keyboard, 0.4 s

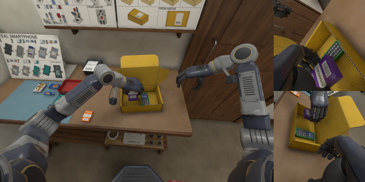R 250 420 377, -5 100 2, -93 -6 36, 60, tips 15 9 124, 21 84 126, 4 84 125, -13 85 122, -28 87 109. L -20 497 398, -3 94 34, -100 0 -8, 50, tips 14 -11 124, 21 -76 125, 4 -76 125, -13 -74 121, -28 -73 109. Base. Head 0 50. Camera 585, 0 77 64, 100 0 0

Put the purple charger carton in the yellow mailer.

R> x1 L> a1 f56 w2 x15
